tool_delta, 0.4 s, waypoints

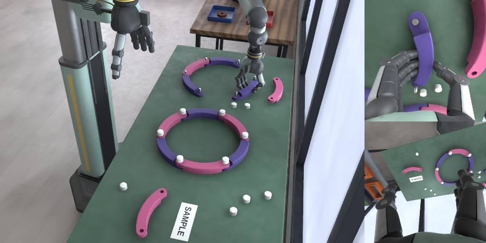R -128 496 878, 0 100 0, 38 0 92, 126, tips 0 -75 145, 23 74 147, 0 74 147, -23 74 147. L 287 909 1366, -2 100 0, 79 1 -62, 25, tips 0 23 144, 23 -22 146, 0 -20 146, -23 -22 146. Base. Camera 934, 0 62 78, 100 -1 0

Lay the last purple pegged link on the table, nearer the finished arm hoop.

R500501500500500500500 L501500502500500500485t500496499i500503500m500502500r500502499
